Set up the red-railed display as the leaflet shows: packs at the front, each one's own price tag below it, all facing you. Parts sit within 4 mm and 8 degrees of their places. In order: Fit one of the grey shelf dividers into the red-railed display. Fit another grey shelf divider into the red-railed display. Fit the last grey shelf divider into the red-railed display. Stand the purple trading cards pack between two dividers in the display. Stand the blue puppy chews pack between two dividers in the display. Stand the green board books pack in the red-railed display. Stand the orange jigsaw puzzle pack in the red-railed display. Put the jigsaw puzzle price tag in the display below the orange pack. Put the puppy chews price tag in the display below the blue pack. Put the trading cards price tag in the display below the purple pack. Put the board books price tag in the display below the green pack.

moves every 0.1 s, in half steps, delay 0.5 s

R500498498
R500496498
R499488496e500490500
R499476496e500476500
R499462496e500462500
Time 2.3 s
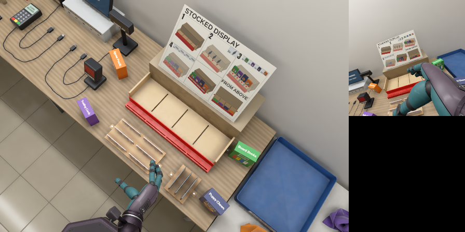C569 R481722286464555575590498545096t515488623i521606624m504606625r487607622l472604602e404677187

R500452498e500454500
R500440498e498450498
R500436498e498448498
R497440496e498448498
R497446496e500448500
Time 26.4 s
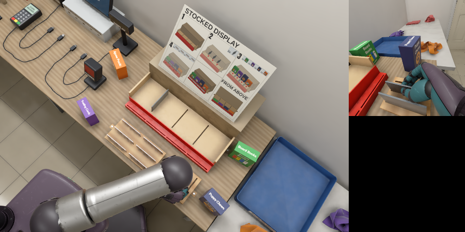C569 R527816291545571555577500437000t515538624i521553625m504554625r487553622l472553609e510700282

R498478500
R498454502
R497424509502500498500
R497408517
R496404537
R493414562501498496500
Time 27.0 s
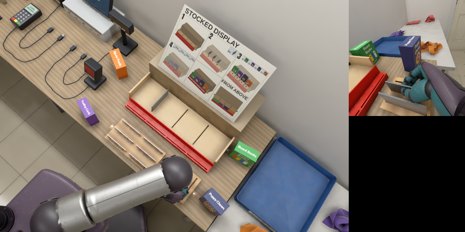C569 R527816291545571555578500437000t515538624i521553625m504554625r487554622l472553610e510700282

R490438593501498494500
R490460615501498492500
R488480631501498492500
R487492636501498492500e471510561
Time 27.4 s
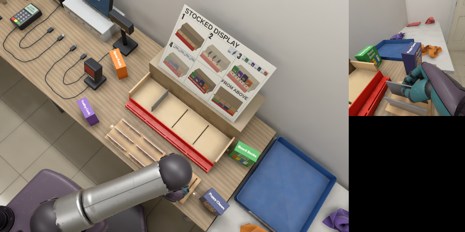C569 R527806292545570555577500437000t515539624i521553626m504554625r487553622l473553609e508689282

R487500638501498492500e471520563
R487502638501498492500
R487502638503498491500
R487504638503498493500
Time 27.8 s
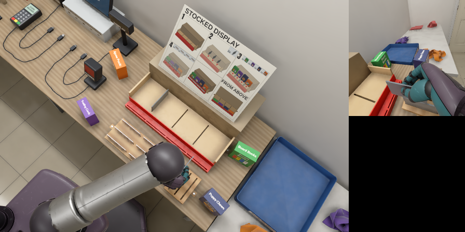C569 R526794306547569556578498437000t515539624i521553626m504554625r487553622l473553609e501677287

R489504635503498493500
R489506627501498494500
R490508607501498494500t500510497l500499500
R492510580
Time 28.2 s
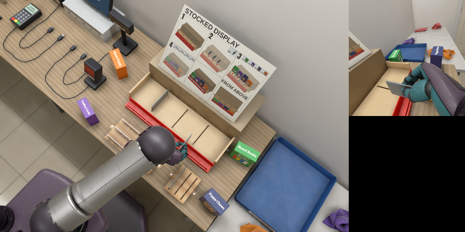C569 R524793330549566556578494438000t515539624i521553626m504554625r487553622l473553609e496680298

R495506545
R499502520
hold
hold
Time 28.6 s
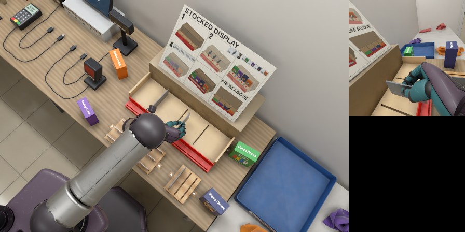C569 R523794354552564557579491439000t515539624i521553626m504553625r487553622l473553609e490686309

hold
hold
R499498496
R501502496502500500500
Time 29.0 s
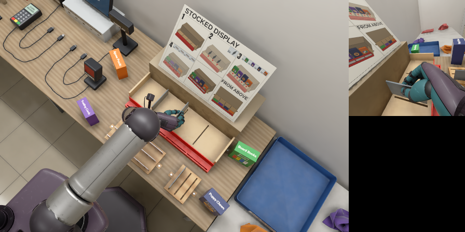C569 R522795365552563558579490439000t515539624i521553626m504553625r487553621l473552609e486690314

R503510493506502499500
R505516491508504501500
R503518493
R503514495
R500512498
R500508498
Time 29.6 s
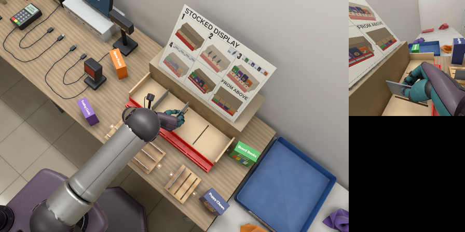C569 R522796365552562558579490439000t515539624i521553626m504553625r487553621l473552609e486690314

R500506502
R502504502t499511496l500499500
R506502501
R506502499
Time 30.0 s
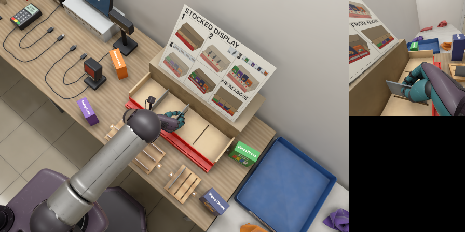C569 R523799364553561559578492438000t515539624i521553626m504553625r487553621l473552609e487693314

R501504496498500500500
R497506494496500503500
R495506495495500505500
R497508496493500507500
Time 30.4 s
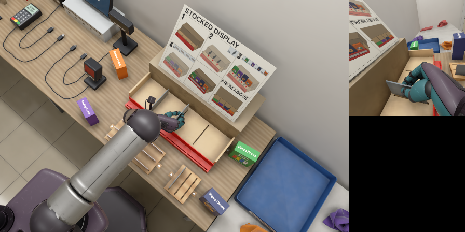C569 R523800365553561559578492438000t515539624i521554626m504553625r487553621l472552610e487695314

R500510500491500507500
R502512502491500507500
R503514504493500507500
R504512501495500505500
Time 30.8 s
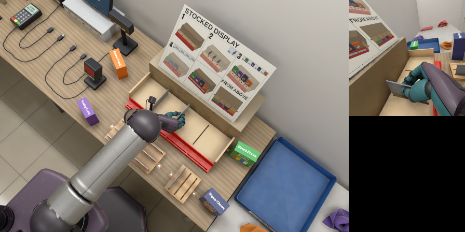C569 R523801364553562558578492438000t515539624i521554626m504553625r487552621l472551610e487695314

hold
hold
hold
hold
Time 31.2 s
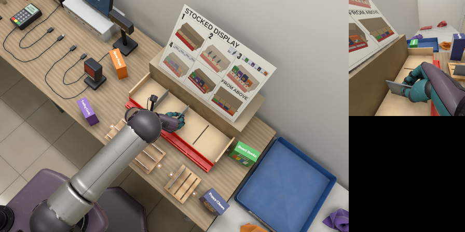C569 R523803365550567555578492438000t515539624i521554626m504553625r487552621l472551610e487695314

hold
Rt500505499i500496499m500499500
Rt500499500i500499500m500499500r500499500
Rt500498500i500502500m500502500r500502500l500502500
Rt500497500i500504500m500504500r500504500l500504500
Rr500504500
Ri500503500r500504500l500504500
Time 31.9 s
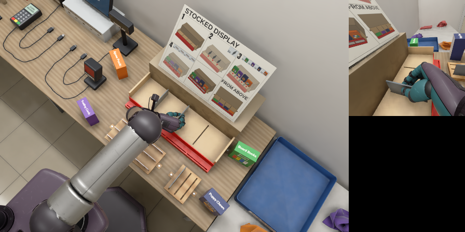C569 R523805365549569554578493438000t515539624i521554626m504553625r487552621l472551610e488696314

R500498498m500501500r500503500l500506500
Rm500501500l500506500
R500488498t500497500i500503500m500504500r500504500l500506500
R500472498l500504500
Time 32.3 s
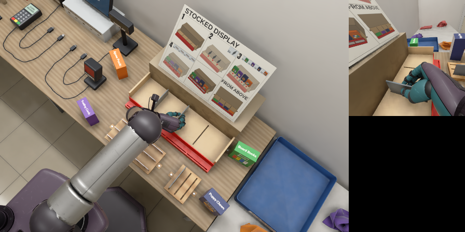C569 R523805365549569554578493438005t515536625i521557626m504556625r487555621l473554609e488696314

R500454498
R499440496
R500438486
R499452468
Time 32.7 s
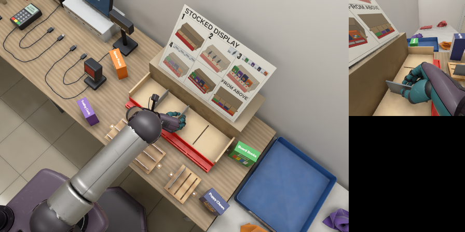C569 R523805365549569554578493438008t515535625i521559626m504558625r487558621l473560609e488696314

R499472439500500502500
R498490409e524472462
R496504383503500504500
R495510367503502504500
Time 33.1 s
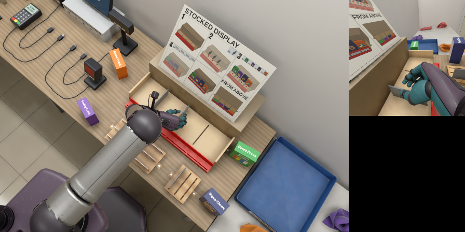C569 R523797365549569554578493438014t515532625i521561626m504561625r487562621l473563609e488691313

R494514359
R494514357501502504500
R496516357501502504500
R496516357501502506500
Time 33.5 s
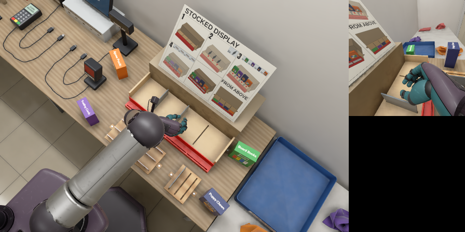C569 R523793354548569554579493438014t515532625i521561626m504561625r487562621l473564609e489683308

R494518359
R495518361503500504500
R493526378503502504500
R495534402
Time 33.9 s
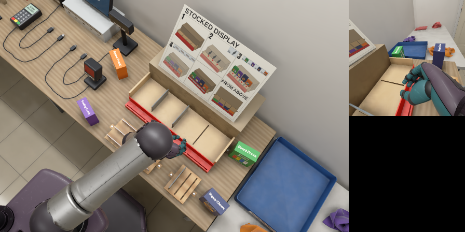C569 R522795331547570554578496438014t515532625i521561626m504561625r487562621l473564609e495680300

R496544434e530554473
R498554464
R500556486
R499552496500500500500
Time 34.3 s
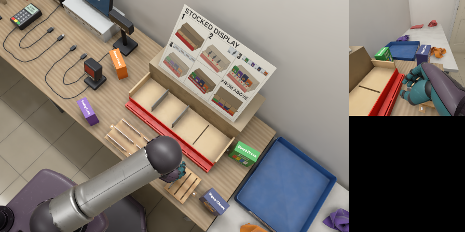C569 R521798307546570555578498437014t515532625i521561626m504561625r487562621l473564609e501682291

R498544498
R498540498
R498530498
R498518498
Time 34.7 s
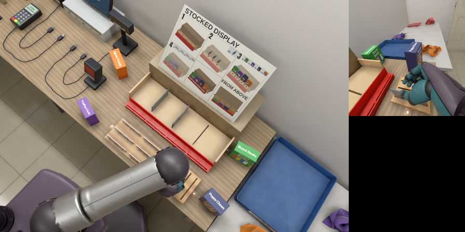C569 R520806296545570555578499437014t515532625i521561626m504561625r487562621l473564609e506690286

hold
hold
hold
Rt500507500i500493500m500495500r500495500l500494500
